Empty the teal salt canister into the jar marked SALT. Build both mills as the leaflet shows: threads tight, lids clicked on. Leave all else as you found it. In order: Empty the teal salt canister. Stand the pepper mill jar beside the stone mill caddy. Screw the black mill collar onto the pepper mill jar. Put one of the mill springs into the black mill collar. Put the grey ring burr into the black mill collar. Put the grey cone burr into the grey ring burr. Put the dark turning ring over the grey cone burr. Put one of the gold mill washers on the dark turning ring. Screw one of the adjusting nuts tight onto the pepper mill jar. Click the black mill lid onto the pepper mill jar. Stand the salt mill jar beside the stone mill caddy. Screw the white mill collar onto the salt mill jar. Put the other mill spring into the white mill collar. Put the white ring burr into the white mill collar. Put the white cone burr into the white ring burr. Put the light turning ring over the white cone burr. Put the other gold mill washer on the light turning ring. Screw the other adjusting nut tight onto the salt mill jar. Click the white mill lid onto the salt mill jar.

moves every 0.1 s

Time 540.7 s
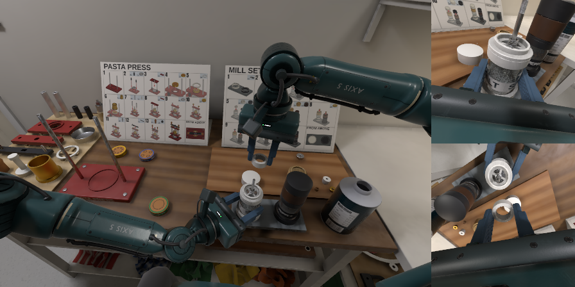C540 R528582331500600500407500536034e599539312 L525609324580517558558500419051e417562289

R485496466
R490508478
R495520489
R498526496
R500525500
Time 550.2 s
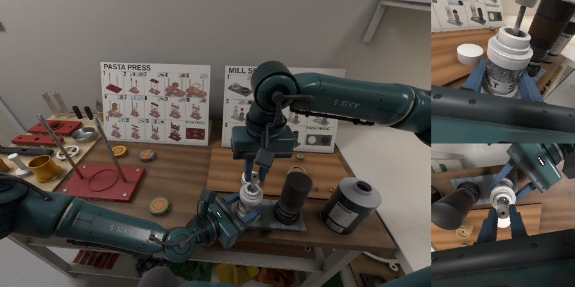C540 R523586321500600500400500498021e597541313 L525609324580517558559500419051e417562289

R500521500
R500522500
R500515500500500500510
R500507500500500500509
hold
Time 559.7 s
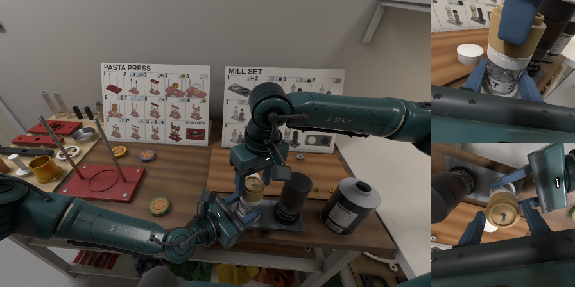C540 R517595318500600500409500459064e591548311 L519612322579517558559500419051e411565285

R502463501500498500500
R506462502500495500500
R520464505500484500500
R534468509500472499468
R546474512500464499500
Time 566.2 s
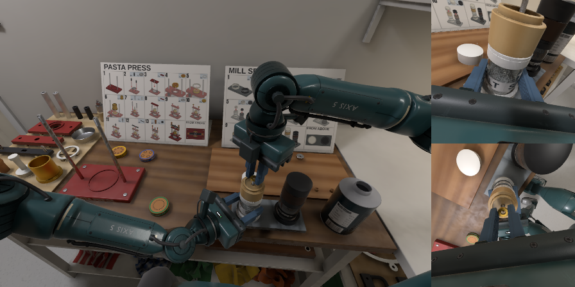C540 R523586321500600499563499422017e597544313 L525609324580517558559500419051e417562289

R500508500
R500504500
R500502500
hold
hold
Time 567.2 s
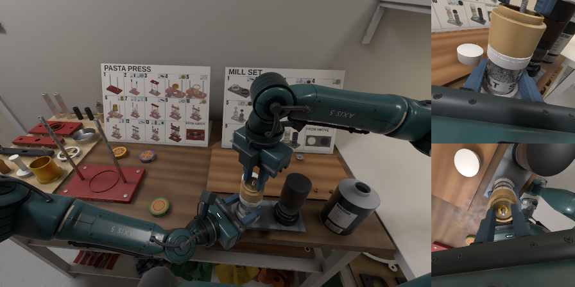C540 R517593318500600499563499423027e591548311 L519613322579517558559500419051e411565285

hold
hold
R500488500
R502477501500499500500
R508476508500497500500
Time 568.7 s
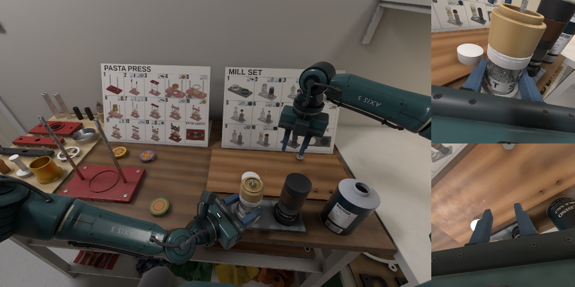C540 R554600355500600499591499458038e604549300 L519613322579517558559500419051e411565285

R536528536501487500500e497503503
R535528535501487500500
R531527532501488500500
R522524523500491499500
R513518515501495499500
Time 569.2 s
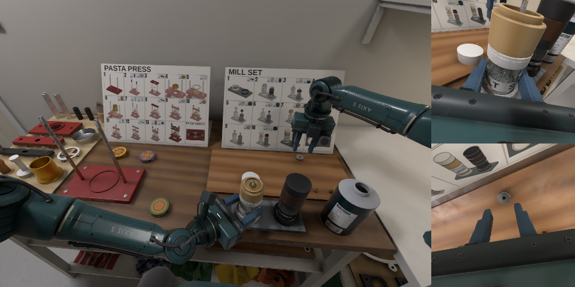C540 R577612373501600498597499476038e608550305 L525611325579517558559500419051e418563289

R505509507501498500500
R502503503
hold
hold
hold
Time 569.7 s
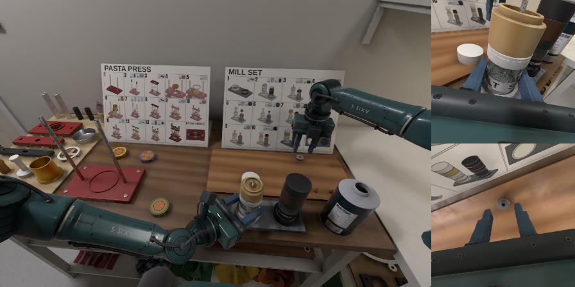C540 R571616371501600499597499477038e600553303 L519613322579517558559500419051e411565285

hold
R500511500
R500520500
R500522499
R499516499
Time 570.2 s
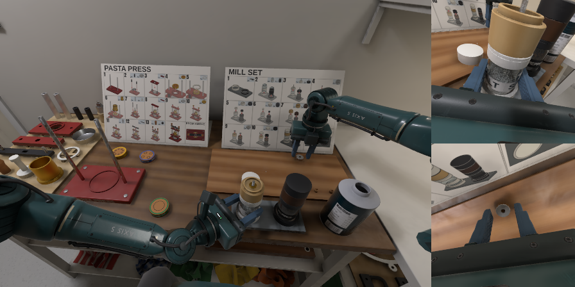C540 R571622371501600499597499477038e600555303 L519613322579517558559500419051e411565285

R499509500
hold
R500500500
R500500500500500500462
hold
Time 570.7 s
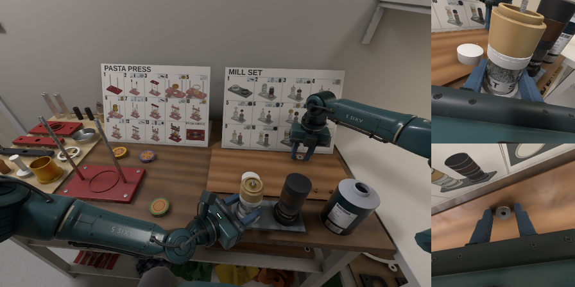C540 R571624371501600499597499477033e600556303 L519613322579517558559500419051e411565285

R500500500
hold
hold
hold
hold
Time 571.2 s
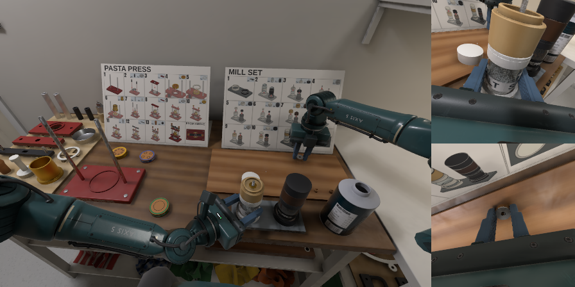C540 R571624371501600499597499477024e600556303 L519613322579517558559500419051e411565285

hold
R500488500
R498476498500498500500
R489466490500492500500
R480464480500486500500
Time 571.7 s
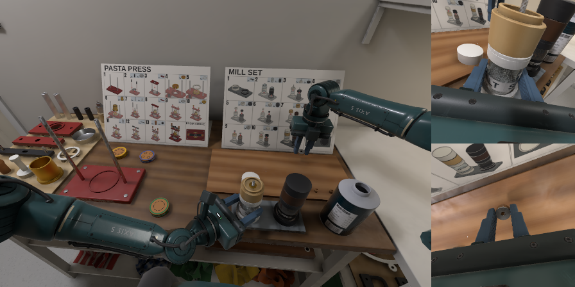C540 R568614368501600500599499484024e601553302 L519613322579517558559500419051e411565285

R472465472500481500500
R467469468499478500500
R465473465499476500500
R464475464499475500500
R463477462499474500500
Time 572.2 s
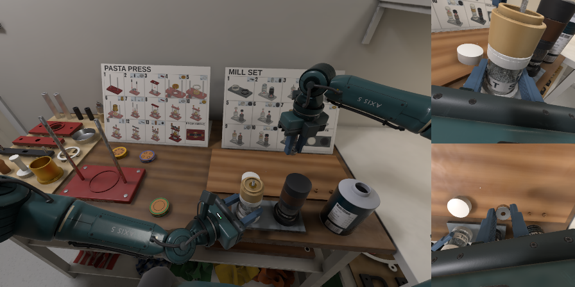C540 R550598351501600500597499525024e604549300 L519613322579517558559500419051e411565285

R461479462499473500500
R461481462499473500500e493494508
R461482462499473500500e488493512
R460483461499473500500e486493514
R461485461499473500500e482496516
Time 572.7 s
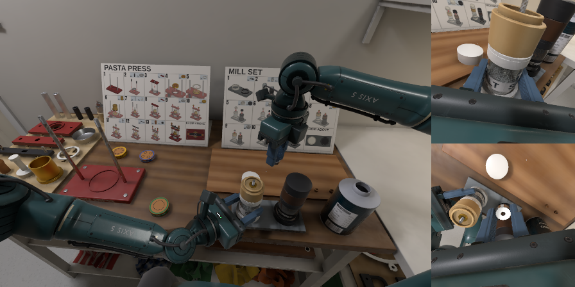C540 R530588331501600500574499567024e600545304 L519612322579517558559500419051e411565285

R463488464500475501500
R467491468499478501500
R476496476499483500500
R485500485500489500500
R493502493
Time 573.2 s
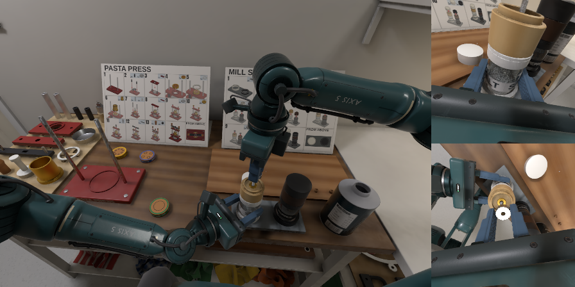C540 R517586318501600500550500587024e590545311 L519613322579517558559500419051e411565285

hold
hold
hold
R500508501
R500515501
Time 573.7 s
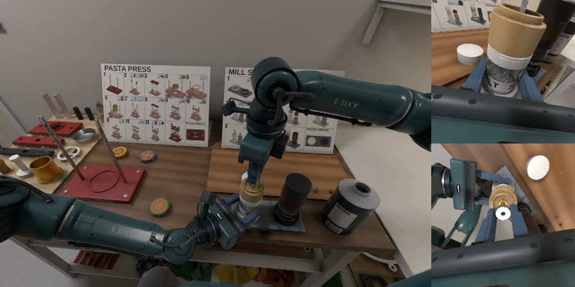C540 R517588319500600500550500587024e590546311 L519613322579517558559500419051e411565285

R500516501
R500511500
R500505500
R500502500
hold
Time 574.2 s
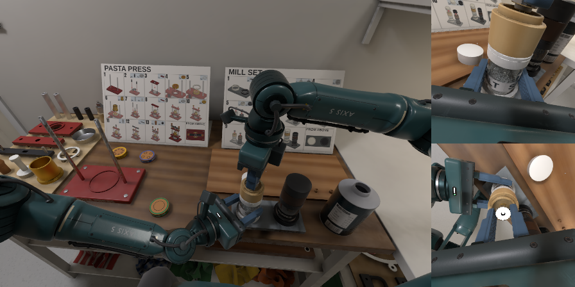C540 R517592318500600500550500587024e590548311 L519613322579517558559500419051e411565285

hold
R500501501500524500500
R500502501500547500500
R500502501500559500500e500498500
R500502501500560500500
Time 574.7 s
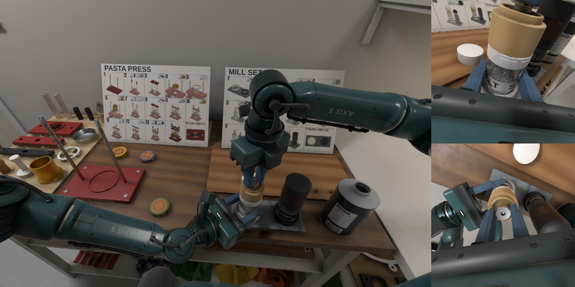C540 R517592319501600499592500540024e590548311 L519613322579517558559500419051e411565285

R500502501500560500500
R500502501500560500500
R500502500501560500500
R500502500501561500500
R500502500500561500500
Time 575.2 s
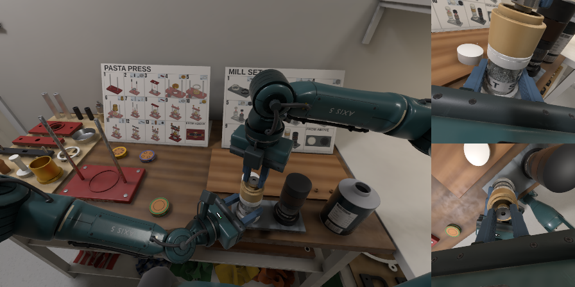C540 R517592319501600499579499439024e590548311 L519613322579517558559500419051e411565285

R500502501500560501500e500498499
R500502501501560500500
R500502500501560500500
R500502500501560500500
R500502501500561500500
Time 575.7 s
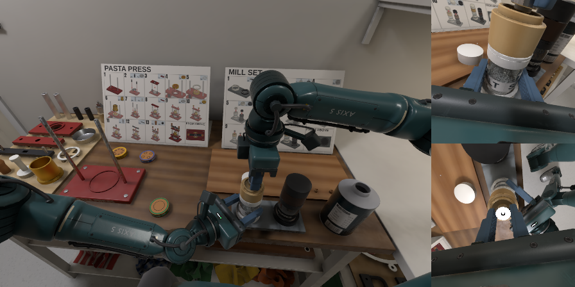C540 R517592318501600499485499401024e591548311 L519613322579517558559500419051e411565285

R500502501500561500500e500498500
R500502501501560500500
R500502501501560500500
R500502501500560500500
R500502501500561500500
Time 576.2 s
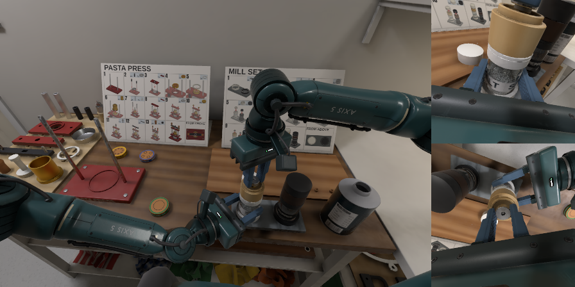C540 R517591319500600499406500466024e591547311 L519612322579518558559500419051e411565286

R500502500500561500500
R500502500500560500500
R500502501500560500500e499498500
R500502501500560500500
R500502501500561500500
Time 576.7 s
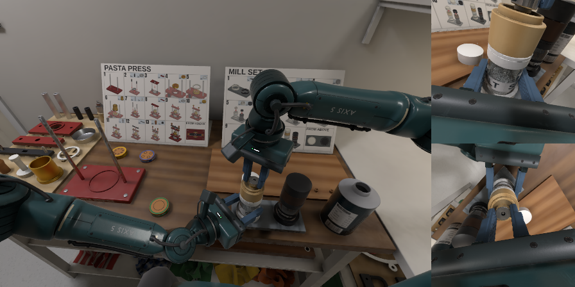C540 R517592319500600499425501566024e591547311 L519612322579518558559500419051e411565285

R500502501500561500500
R500502501500556500500
R500502501500536500500
R500502500500515500500
hold
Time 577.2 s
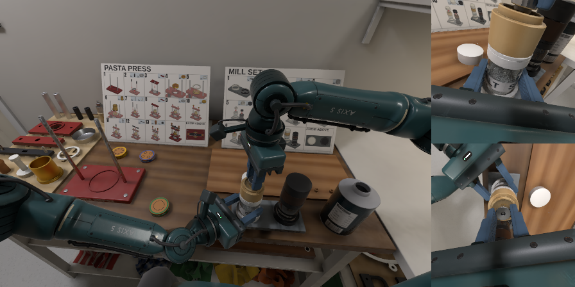C540 R517592319500600499481501598024e591547311 L519612322579517558559500419051e411565285

hold
R500502501500500500510
R500502501500500500507
hold
hold
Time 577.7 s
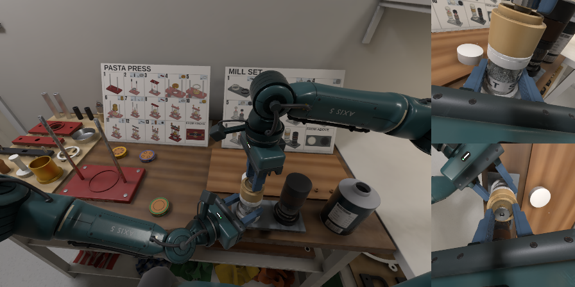C540 R517592319500600499481501598031e591547311 L519612322579517558559501419051e411565285

R500500500500496500500
R500500500500476500500e500497500
R500500500500454500500
R500499500500442500500
R500500500500439500500
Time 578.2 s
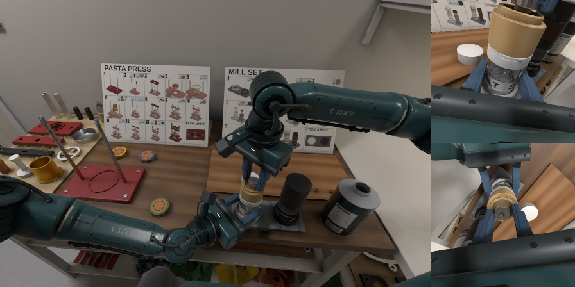C540 R517592319500600499425501566031e591547311 L519613322579517558559500419051e411565285

R500500500500439500500
R500500500500439500500e500499500
R500499500500439500500
R500500500500439500500
R500500500500439500500
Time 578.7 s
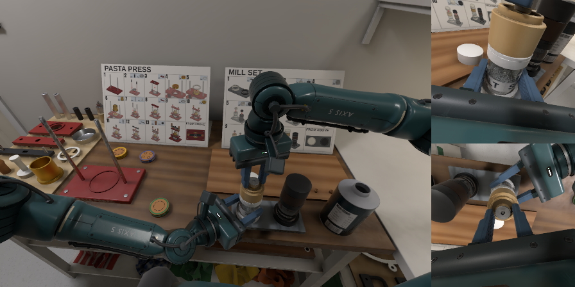C540 R517592319501600499407500464031e590548311 L519613322579517558559500419051e411566285

R500500500500439500500
R500500500500439501500e502498499
R500500499500439501500
R500499500500439500500
R500499500500439500500
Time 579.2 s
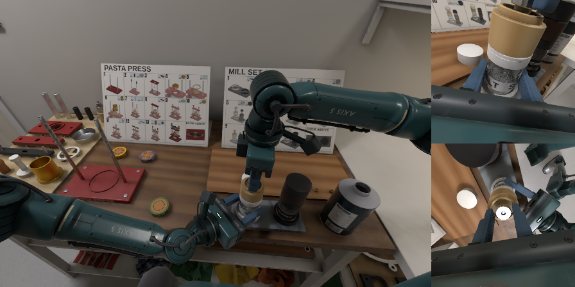C540 R516592319500600499489500401031e591547311 L519613322579517558559500419051e411565285

R500500500500439500500
R500500500500439500500
R500500500500439500500e500498500
R500500500500439500500
R500500500500439500500
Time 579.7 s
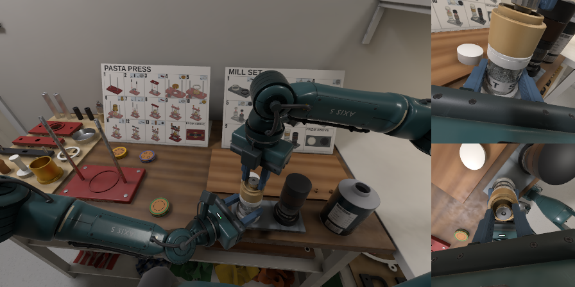C540 R517592319500600499583500445031e591548311 L519613322579517558559500419051e411565285

R500500500500439500500
R500500500500439500500
R500500500500439500500
R500500500500439500500e500497500
R500500500500439500500
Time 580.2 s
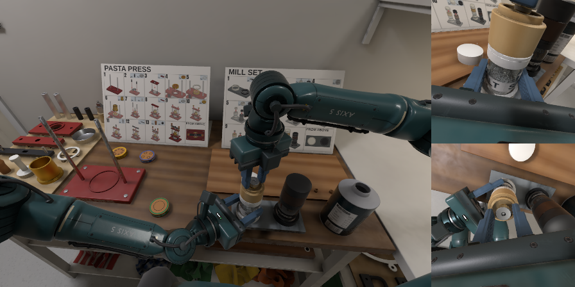C540 R517592319500600499587500549031e591548311 L519613322579517558559500419051e411565285

R500500500500439500500
R500500500500442500500
R500500500500456500500
R500500500500472500469
R500500500500486500500
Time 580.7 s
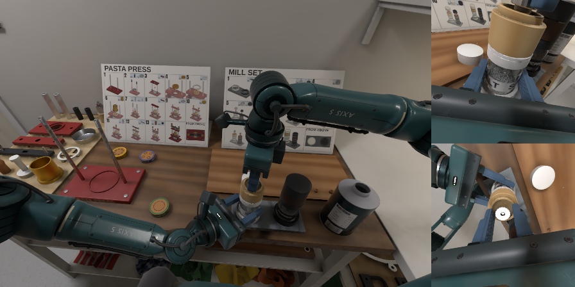C540 R517592319500600499528501596027e591549311 L519613322579517558559500419051e411566285

hold
hold
R500500501500504500500
R500500501500524499500
R500500500500545499500
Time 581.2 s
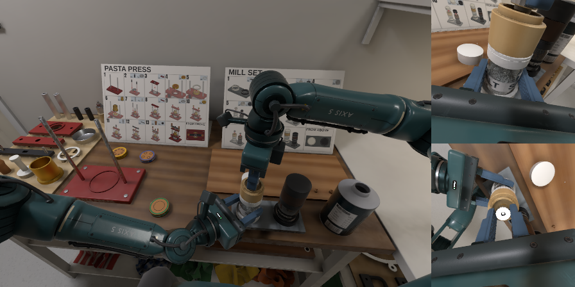C540 R517592319501600499546501589024e590549311 L519613322579517558559500419051e411566285

R500500500501556500500e500497500
R500500500501557500500
R500500500500558500500
R500500500500558500500
R500500500500558500500
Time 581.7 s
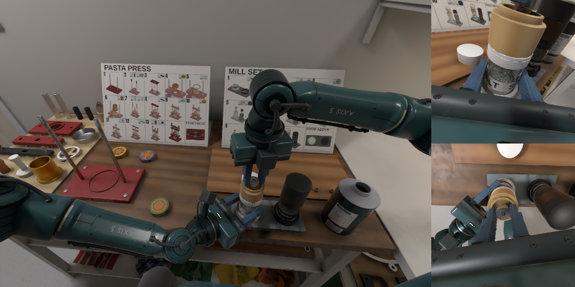C540 R517592319501600499600499506024e590548311 L519612322579517558559500419051e411565285

R500500500500558500500
R500500500500558500500e500497500
R500500500500558500500
R500500500500558500500
R500500500500558500500
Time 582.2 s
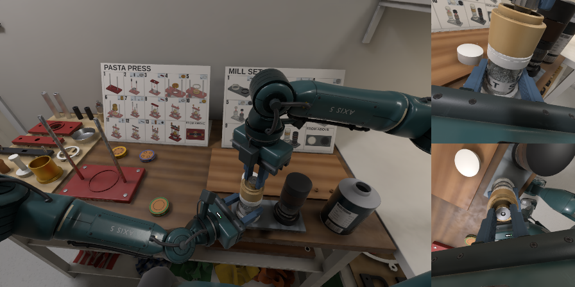C540 R517591319501600499555499417024e590547311 L519612322579517558559500419051e411565285

R499500500501558500500
R499500500501558500500
R499500500501558500500
R500500501500558500500e502498499
R500500501500558501500
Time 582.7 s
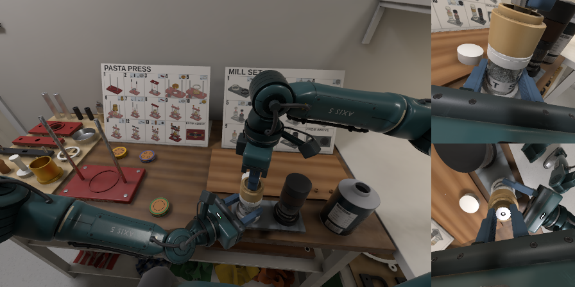C540 R517592318501600499466499406024e590548311 L519613322579517558559500419051e411566285

R500500501501559500500
R500500500501558500500
R500500500500558500500e500498500
R500500500500558500500
R500500501500558500500
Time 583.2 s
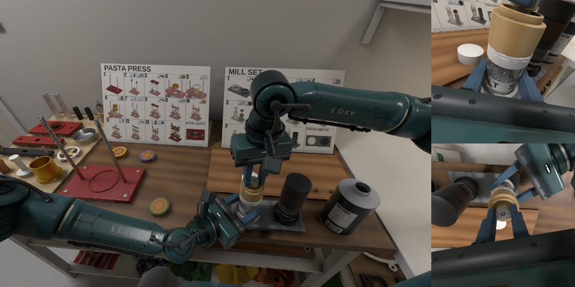C540 R517592318500600499400500492024e591547311 L519613322579517558559500419051e411565285

R500500501500558500500
R500500501500558499500
R500500500500558499500
R500500500500558500500e499497500
R500500500501558500500
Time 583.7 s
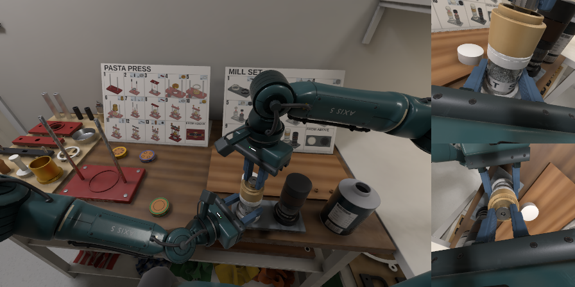C540 R517592318500600499443501582024e591547311 L519613322579517558559500419051e411565285

R500500501500555500500
R500500501500535500500
R500500500500514500500
R500500500
hold
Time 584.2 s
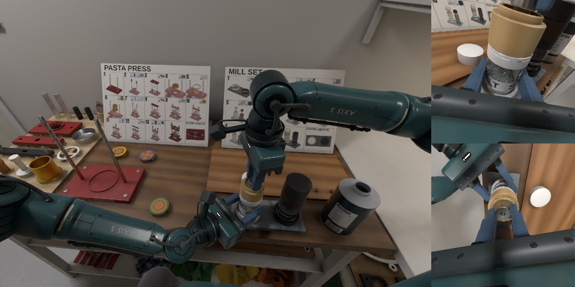C540 R517592318500600499481501598024e591547311 L519612322579517558559500419051e411565285

R500500500500500500510
R500500500500500500507
hold
hold
R500500500500496500500
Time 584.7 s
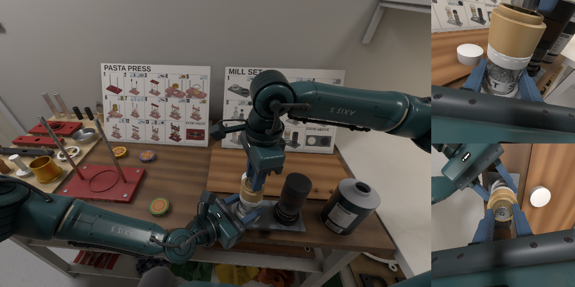C540 R517592319500600499481501598031e591547311 L519612322579517558559501419051e411565285

R500500500500476500500
R500500500500453500500
R500500500500441500500
R500500500500439500500e501497500
R500500500500439500500
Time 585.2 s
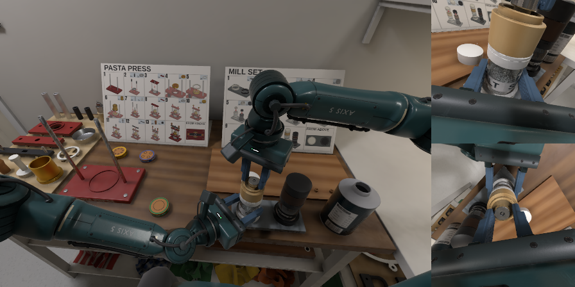C540 R517592319501600499412501548031e590547311 L519612322579517558559500419051e411565285

R501500500500439500500
R500500500500439500500
R500500500500439500500
R500500500500439500500
R500500500500439501500e501498499
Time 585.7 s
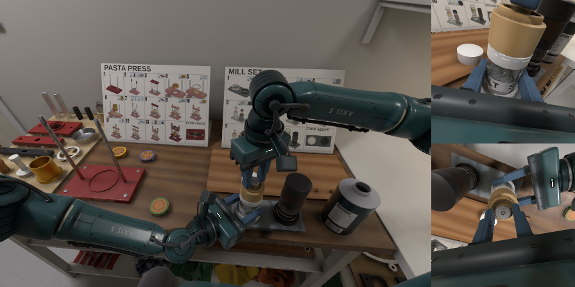C540 R517592319501600499417500444031e590547311 L519612322579517558559500419051e411565285

R500500500500439501500
R500500500500439500500
R500500500500439500500
R500500500500439500500
R500500500500439500500
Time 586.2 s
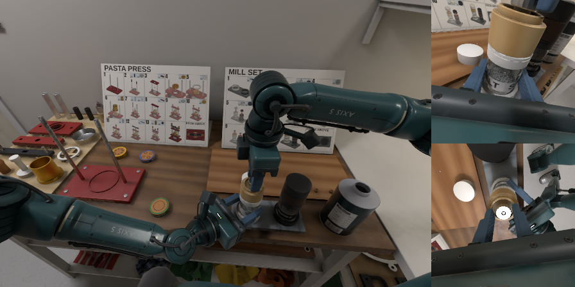C540 R517592319500600499500499400031e591548311 L519613322579517558559500419051e411565285

R500500500500439500500e500498500
R500500500500439500500
R500500500500439500500
R500500500500439500500
R500500500499439500500
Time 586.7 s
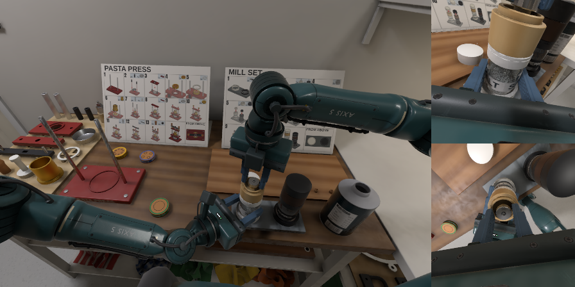C540 R517592319500600500593500464031e590548311 L519613322579517558559500419051e411566285

R500500500499439500500
R500500500500439500500e501498500
R500500500500439500500
R500500500500439500500
R500500500500439500500
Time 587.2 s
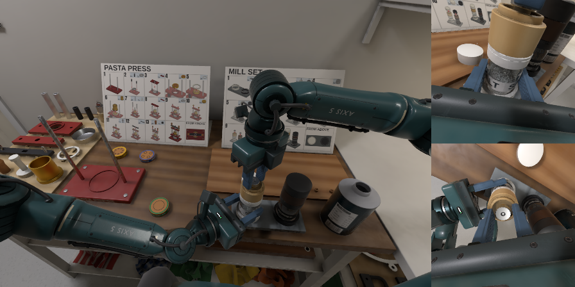C540 R517592319500600499575500567031e590548311 L519612322579517558559500419051e411565285

R500500500500442500500
R500500500500456500500
R500500500500472500469
R500500500500486500500
hold
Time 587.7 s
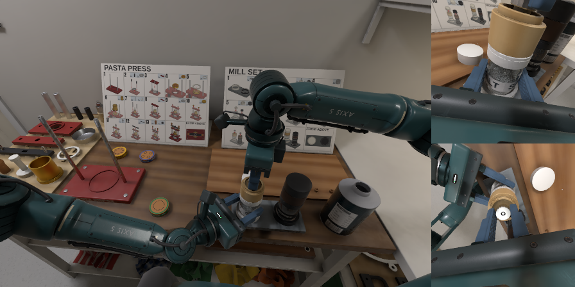C540 R517592318500600499526501597024e590548311 L519612322579517558559500419051e411565285

hold
R500500501500504500500
R500500501500524500500e500496500
R500500500500545500500
R500500500500556500500
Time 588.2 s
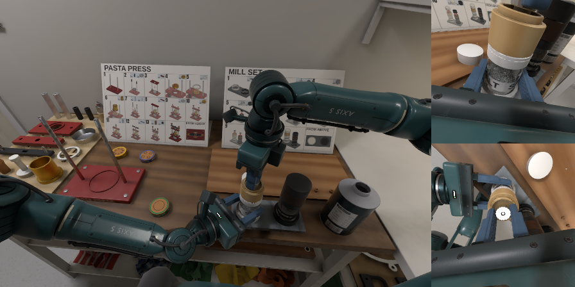C540 R517592319501600499563500577024e590548311 L519613322579517558559500419051e411565285

R500500500500557500500
R500500500500558500500
R500500500500558500500
R500500500501558500500
R500500500501558500500e499497500
